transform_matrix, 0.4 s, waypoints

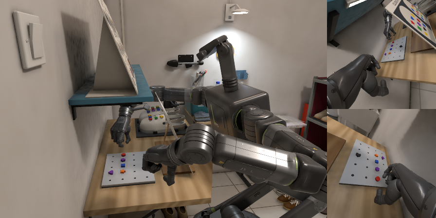R 556 -67 44, 0 13 -99, 44 89 12, 22, tips 17 21 106, 17 73 107, 6 43 74, -10 40 66, -22 39 60. L 469 329 130, 15 -23 -96, -50 82 -27, 23, tips 16 -20 106, 16 -73 107, 6 -44 74, -10 -40 66, -21 -39 59. Base. Camera 569 913 514, -19 -94 -29, -98 20 -1
right matrix: -0.900 0.436 0.002 0.556 0.433 0.892 0.127 -0.067 0.053 0.115 -0.992 0.044; gripper: 0.022; thumb: 0.017 0.021 0.106; index: 0.017 0.073 0.107; middle: 0.006 0.043 0.074; ring: -0.010 0.040 0.066; little: -0.022 0.039 0.060
left matrix: -0.851 -0.504 0.147 0.469 -0.525 0.821 -0.227 0.329 -0.007 -0.270 -0.963 0.130; gripper: 0.023; thumb: 0.016 -0.020 0.106; index: 0.016 -0.073 0.107; middle: 0.006 -0.044 0.074; ring: -0.010 -0.040 0.066; little: -0.021 -0.039 0.059
base: 0.000 0.000 0.000

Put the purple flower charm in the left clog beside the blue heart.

right matrix: -0.844 0.536 0.009 0.569 0.536 0.844 0.024 0.003 0.005 0.025 -1.000 0.033; thumb: 0.017 0.021 0.107; index: 0.016 0.073 0.107; middle: 0.006 0.044 0.073; ring: -0.010 0.041 0.065; little: -0.021 0.039 0.059
left matrix: -0.851 -0.504 0.147 0.469 -0.525 0.820 -0.227 0.330 -0.006 -0.271 -0.963 0.129; thumb: 0.017 -0.020 0.106; index: 0.017 -0.074 0.107; middle: 0.006 -0.044 0.073; little: -0.021 -0.039 0.060
